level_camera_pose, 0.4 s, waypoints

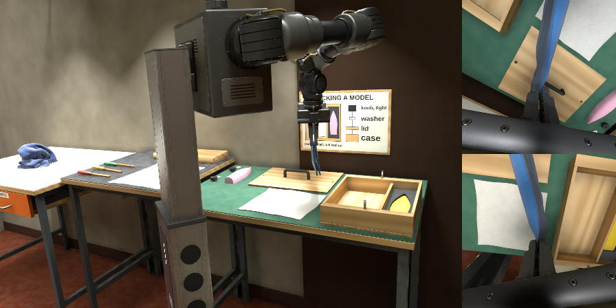R 277 300 1344, -1 100 -1, 99 0 -17, 4. L 315 300 1554, 0 100 0, -99 0 17, 4. Base. Camera 535, -2 23 97, 100 7 0
R569575586499600499599500483004 L579575639500600500401500517004 B500500500

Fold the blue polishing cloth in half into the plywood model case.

R569574585500600500599500483000 L578574638500600500401500517001 B500500452
